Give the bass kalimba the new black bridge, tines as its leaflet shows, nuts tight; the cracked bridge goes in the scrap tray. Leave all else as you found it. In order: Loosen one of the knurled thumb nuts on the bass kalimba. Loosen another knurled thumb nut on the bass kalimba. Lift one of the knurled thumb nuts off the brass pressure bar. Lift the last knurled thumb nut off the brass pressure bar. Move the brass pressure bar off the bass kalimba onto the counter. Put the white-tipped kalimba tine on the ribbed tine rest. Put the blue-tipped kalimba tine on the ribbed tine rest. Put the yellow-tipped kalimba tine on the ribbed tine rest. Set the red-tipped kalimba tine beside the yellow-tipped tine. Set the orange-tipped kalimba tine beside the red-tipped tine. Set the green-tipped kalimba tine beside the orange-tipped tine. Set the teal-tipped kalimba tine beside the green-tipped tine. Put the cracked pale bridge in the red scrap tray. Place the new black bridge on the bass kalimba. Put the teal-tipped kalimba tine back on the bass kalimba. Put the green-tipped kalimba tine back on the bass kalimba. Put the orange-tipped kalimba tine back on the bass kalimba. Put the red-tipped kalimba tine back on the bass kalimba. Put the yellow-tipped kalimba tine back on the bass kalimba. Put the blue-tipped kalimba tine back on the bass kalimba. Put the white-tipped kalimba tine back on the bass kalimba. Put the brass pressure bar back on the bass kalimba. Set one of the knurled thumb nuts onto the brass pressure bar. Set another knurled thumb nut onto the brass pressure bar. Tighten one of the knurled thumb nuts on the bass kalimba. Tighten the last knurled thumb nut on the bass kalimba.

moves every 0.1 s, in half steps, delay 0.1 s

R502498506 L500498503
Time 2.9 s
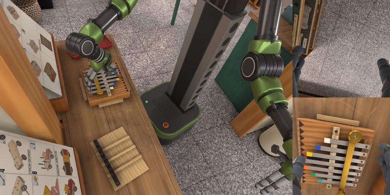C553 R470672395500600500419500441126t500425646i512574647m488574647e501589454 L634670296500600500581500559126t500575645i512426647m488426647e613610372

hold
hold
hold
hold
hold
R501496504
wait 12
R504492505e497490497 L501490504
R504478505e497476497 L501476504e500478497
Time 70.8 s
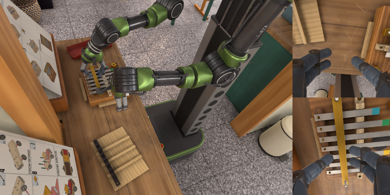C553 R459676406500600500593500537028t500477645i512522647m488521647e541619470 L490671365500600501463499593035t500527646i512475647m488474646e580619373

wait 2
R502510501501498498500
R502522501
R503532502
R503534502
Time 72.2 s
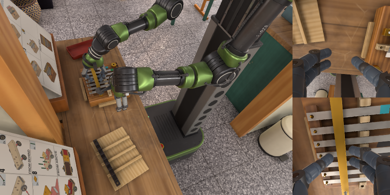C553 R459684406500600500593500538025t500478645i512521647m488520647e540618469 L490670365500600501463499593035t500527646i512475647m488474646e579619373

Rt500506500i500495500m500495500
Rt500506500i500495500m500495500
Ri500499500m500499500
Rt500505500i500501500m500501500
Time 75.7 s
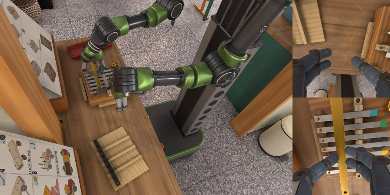C553 R459674408501600500594499535010t500487645i512514646m488514646e541619470 L490670365500600501463499593035t500527646i512475647m488474646e579619373

R496494542502544501500
R494496548500548500500
R495496551500550500500
R494496552500552500500
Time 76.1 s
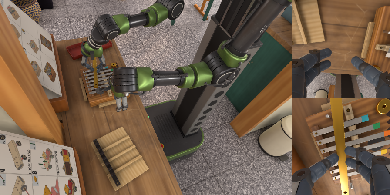C553 R458674413501600501599499516010t500487645i512514646m488514646e542619471 L490670365500600501463499593035t500527646i512475647m488474646e579619373

R494496552502552501500
R494496552502552501500
R494496552502552501500
R494498552500552500500
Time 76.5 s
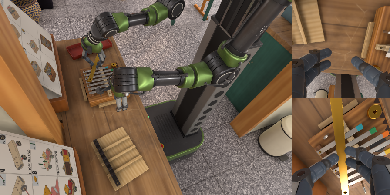C553 R457673421501600500599500488010t500487645i512514646m488514646e542619472 L490670365500600501463499593035t500527646i512475647m488474646e579619373

R495498551500552500500
R494498552502552501500
R494496552502552501500
R494496552502552501500
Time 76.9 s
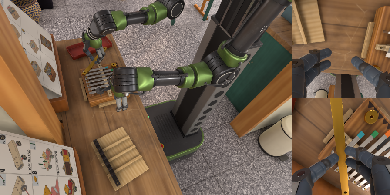C553 R455674430500600500590500457010t500487645i512514646m488514646e542619473 L490670365500600501463499593035t500527646i512475647m488474646e579619373

R494496552502552501500
R495498551500552500500
R495498551500552500500
R495498551500552500500
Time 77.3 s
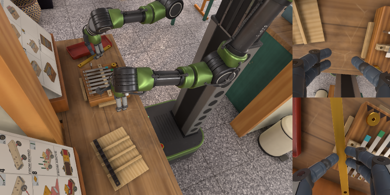C553 R454674437500600500577500436010t500487645i512514646m488514646e541619473 L490670365500600501463499593035t500527646i512475647m488474646e579619373

R495496551502552501500 L500500503t500496500i500504500m500504500
R496498549503550500500 L489502514t500488500i500512500m500512500
R495502544503546500500 L476504529498500499500t500488500i500512500
R497512538501538498500 L454508553t500489500i500511500m500512500
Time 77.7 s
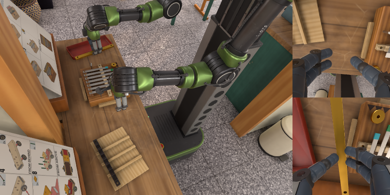C553 R453674445500600500556500417010t500487645i512514646m488514646e539619473 L490671365500600501462499593028t500523646i512478647m488478647e579619373

R497524530500530500500 L434512573t500496499i500503499m500503499
R499552522 L416512590t500497500i500503500m500503500
R501580513500510500500 L410512598t500497499i500503499m500502499
R501600506 L416508594t500492497i500506498m500506498
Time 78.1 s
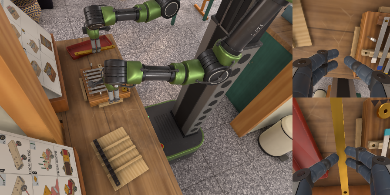C553 R452677450500600500540500408010t500487645i512514646m488514646e537618472 L480672375501600500463501593009t500513645i512487646m488487646e572617374

R502602504 L428506581t500499500i500501500m500501500
R503586502 L449512559500498503500t500496498i500503499m500503499
R504564501 L471520536t500502501i500499501m500499501
R503536500 L487518518t500496499i500503499m500503499
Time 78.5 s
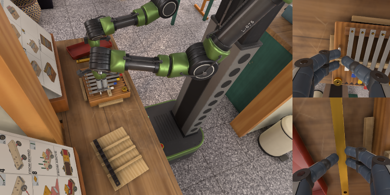C553 R452695451501600500539500408010t500487645i512514646m488514646e534618471 L467675389501600499462501593001t500509644i512491646m488491645e560614376

Lt500492497i500506498m500506498
R503504500 Lt500503502i500499501m500499501
L503500500500500500500
Li500496502
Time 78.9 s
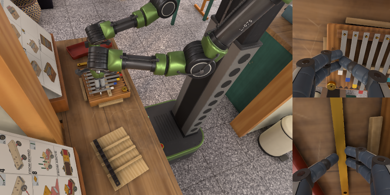C553 R452698451500600500539500408010t500487645i512514646m488514646e534617471 L466677390500600499462501592000t500505643i512494645m488493645e559613377

Lt500503501
R503500500t500512495i500489496m500488496 L502500501
Rt500504499i500496499m500496499 L502510501
Rt500499500i500501500m500501500 L502522504
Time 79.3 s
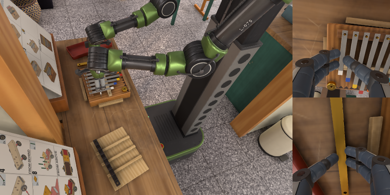C553 R452698451500600500539500408011t500487645i512514646m488514646e534617471 L466677390500600499462501592004t500511646i512490647m488490646e559613377

Rt500498500i500502500m500502500 L502530504
R503498500t500497500i500503500m500504500 L502534504502502501500
R502486501t500496500i500504500m500505500 L502532501
R500470503t500493500i500507500m500507500 L503528500t500495500i500504500m500504500
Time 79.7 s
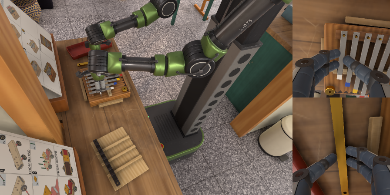C553 R452698451500600500539500408018t500483645i512517647m488518647e534617471 L466682391500600500462500593004t500511646i512490647m488490646e558613377

R492450511t500494500i500505500m500505500 L503518500i500505500m500505500
R481434523i500503500 Lt500495500i500505500
R469420539m500501500 Lt500498499i500502499m500501499
R459410549 Lt500495497i500505498m500504498
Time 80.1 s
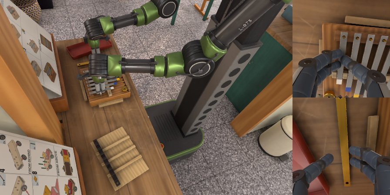C553 R450689454500600500539500408028t500477645i512522647m488522647e534618472 L466684391500600500463500593000t500507646i512494647m488494647e558613377

R451404556 Lt500491496i500507497m500507497
R450402558 Lt500490495i500508496m500508497
R454410553 Lt500490496i500508497
R461420546
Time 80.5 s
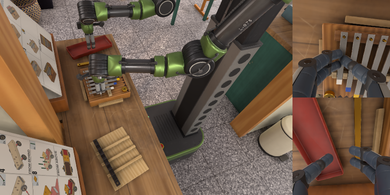C553 R443676462500600500539500408028t500477645i512522647m488522647e532617473 L466684391500600500463500593000t500507645i512494647m488494646e558613377

R471438536
R478454526
R488474516
hold
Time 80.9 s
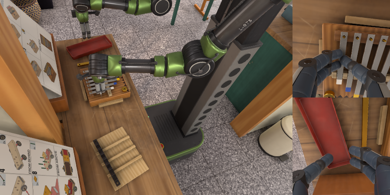C553 R438666467500600500539500408028t500477645i512522647m488522647e528616474 L466684391500600500463500593000t500506645i512494647m488494646e558613377

hold
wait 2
R503498500 L503492500
L503480500
R503498500500502500500 L503464500t500491496i500507497m500507497
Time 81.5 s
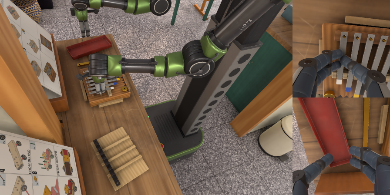C553 R437666468500600500539500408028t500477645i512522647m488522647e527616474 L466684391500600500463500593000t500506645i512494647m488494646e558613377

L503452500t500493497i500506498m500505498
L505446496
L506448489
L515460469501498498500i500506497
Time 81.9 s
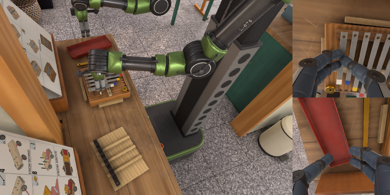C553 R437666468501600500538500407028t500477645i512522647m488522647e527616474 L466678391500600500463500593000t500506645i512494647m488494647e559613377

L526478447501496498500
L539494420500494500500
L552506396500492500500
L558514381500492500500
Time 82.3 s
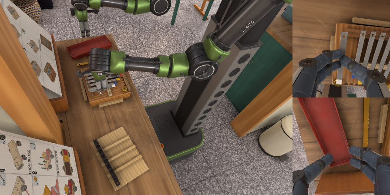C553 R437666468501600500538500407028t500477645i512522647m488522647e527616474 L469674384500600501461500592000t500506645i512494647m488494647e562615375

L561520374500492500500
L562524372498492499500
L563526370498492499500
L563526370498492499500m500506497
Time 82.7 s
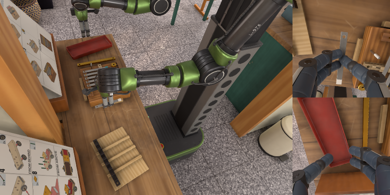C553 R437666468500600500538500407028t500477645i512522647m488522647e527616474 L478676365500600501457499590000t500506645i512494647m488494647e569617371

L563526370498492499500t500492496i500507497m500507497
L562526372498492499500m500506497
L563526370498492499500m500507497
L562526369500492500500t500491496i500508497
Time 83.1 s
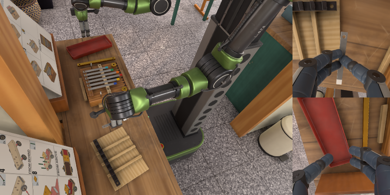C553 R437666468501600500538500407028t500477645i512522647m488522647e527616474 L487681345500600501453500588000t500506645i512494647m488494647e573617367

L563526370500492500500t500490496m500508497
L562526372500490500500i500508496
L563526375498492499500
L555524384498492499500t500490495
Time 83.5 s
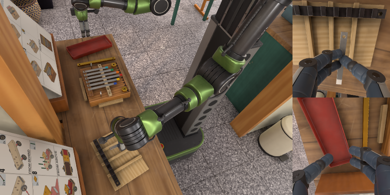C553 R437666468500600500538500407028t500477645i512522647m488522647e527616474 L497685324500600501449499586000t500506646i512494647m488494647e573616362

L549524400498494499500
L537530426498494499500
L527536450
L515540473
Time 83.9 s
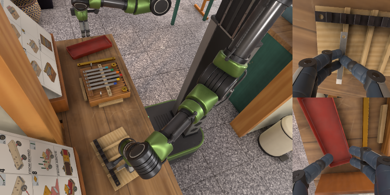C553 R437666468500600500538500407028t500477645i512522647m488522647e527616474 L505690306500600501445499584000t500506645i512494647m488494647e571614353

L508538489t500492496i500507497m500507497
L502526497t500493497i500506497m500506497
hold
hold
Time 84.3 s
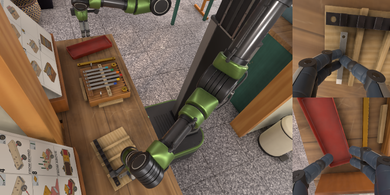C553 R437666468500600500538500407028t500477645i512522647m488522647e527616474 L507696304501600501445500584000t500506645i512494647m488494647e570613351

L502500501499500502500
hold
hold
Lt500493497
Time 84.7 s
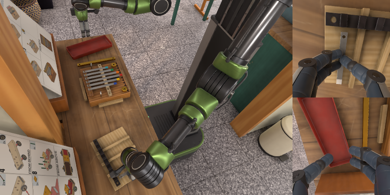C553 R437666468500600500538500407028t500477645i512522647m488522647e527616473 L507696304500600500445500584000t500506646i512494647m488494647e570613351

Lt500496497i500504498m500503498
Lt500501499i500499499m500499499
Lt500505500i500496500m500496500
hold
Lt500505501i500496501
L500496503
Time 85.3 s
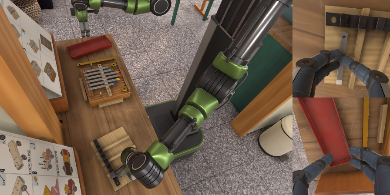C553 R437666468500600500538500407028t500477645i512522647m488522647e527616474 L507696304500600500445500584002t500510645i512491647m488491646e570613351

L500482503t500501500i500499500
L501466506
L494454518
L488452536500502500500
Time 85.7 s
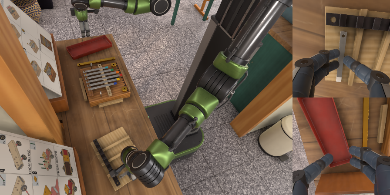C553 R437666468500600500538500407028t500477645i512522647m488522647e527616474 L506693304500600500445500583005t500512645i512489647m488490647e571614352

L475458564500504500500
L466466587500506500500
L455470608500508500500
L451472620500508500500
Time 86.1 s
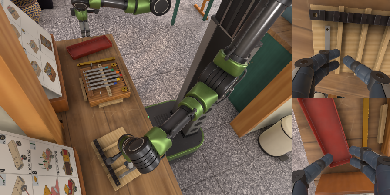C553 R437666468500600500538500407028t500477645i512522647m488522647e527616473 L502687313500600500447500585005t500512645i512489647m488490647e573615357

L449472626500508500500
L449472629502506501500
L448472631502506501500
L448472631502508501500
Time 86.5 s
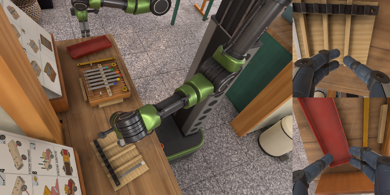C553 R437666468500600500538500407028t500477645i512522647m488522647e527616473 L493683335500600500451501587005t500512645i512489647m488490647e575617366

L447472630502508501500
L449474629502508501500
L448474628502508501500
L448472628502508501500
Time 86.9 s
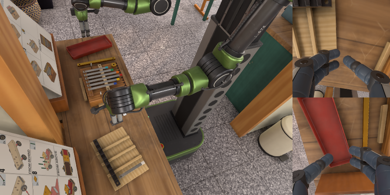C553 R437666468500600500538500407028t500477645i512522647m488522647e527616473 L485679353500600500454501589005t500512645i512489647m488490647e574617369

L447472630502508501500
L448472631502508501500
L448478631502508501500
L449484626
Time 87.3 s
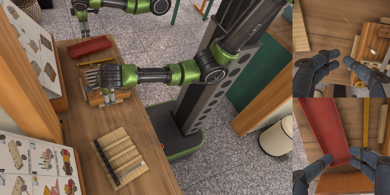C553 R437666468500600500538500407028t500477645i512522647m488522647e527616473 L477675373500600500458500591005t500512645i512489647m488490647e570617373

L453496617502506501500
L458506604502506501500
L468514581
L480516557500504500500
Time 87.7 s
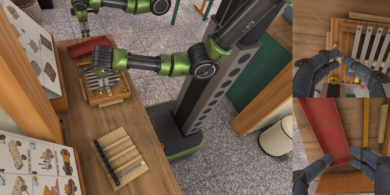C553 R437666468501600500538500407028t500477645i512522647m488522647e527616473 L468675393500600500461500592005t500512645i512489647m488490647e561614377

L488512533
L497506515
hold
hold
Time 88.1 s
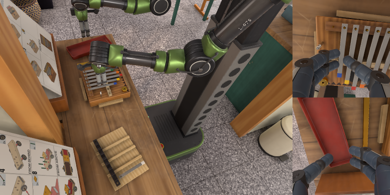C553 R437666468501600500538500407028t500477645i512522647m488522647e527616474 L466677397501600500462501593005t500512645i512489647m488490647e559614378

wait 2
L503510500502500501500
L503522500
L503532500
L503534500
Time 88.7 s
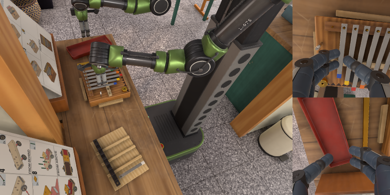C553 R437666468501600500538500407028t500477645i512522647m488522647e527616474 L467679397500600500462500593005t500512645i512489647m488490647e559614378

L502532501
L502528501
hold
hold
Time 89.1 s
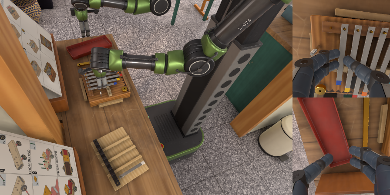C553 R437666468501600500538500407028t500477645i512522647m488522647e527616474 L466683397500600500462500593005t500512645i512489647m488490647e559613378

L503502500
Lt500496500i500504500m500504500
Lt500495500i500505500m500505500
Lt500495500i500505500m500505500
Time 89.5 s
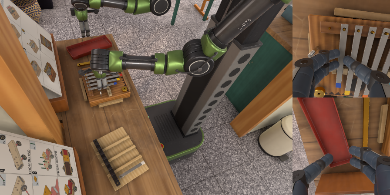C553 R437666468501600500538500407028t500477645i512522647m488522647e527616473 L466685397500600500462500593004t500511645i512490647m488490647e558613378

Lt500499499i500501499m500501499
Lt500495498i500504498m500504498
Lt500493497i500506498m500506498
Lt500492497i500507498m500507498
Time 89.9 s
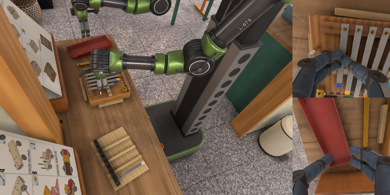C553 R437666468500600500538500407028t500477645i512522647m488522647e527616473 L466684397500600500462500593000t500507645i512494646m488494646e558613378

hold
Lt500491496i500508497m500508497
hold
Li500507497
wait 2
L503492500
L503480500
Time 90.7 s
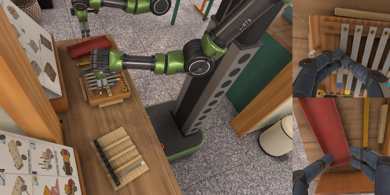C553 R437666468500600500538500407028t500477645i512522647m488522647e527616473 L467684397500600500462500593000t500507645i512494647m488494647e559613378

L501464498
L503452492
L512446474500498500500
L521448451500496500500
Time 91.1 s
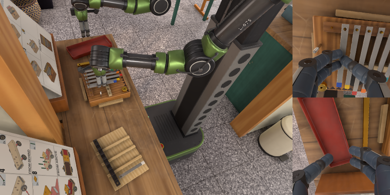C553 R437666468501600500538500407028t500477645i512522647m488522647e527616474 L466679397500600500462500593000t500507645i512494647m488494647e559614378

L531462421500492500500
L539482397500490500500
L543504380500488500500
L547524373500488500500
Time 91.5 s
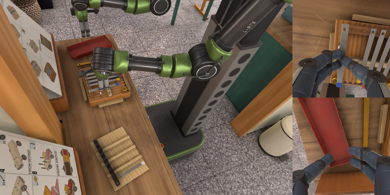C553 R437666468501600500538500407028t500477645i512522647m488522647e527616474 L471674385500600501458499591000t500507645i512494647m488494647e564615376

L548538371500488500500
L549548372498488499500
L549552372498488499500
L549554372498488499500
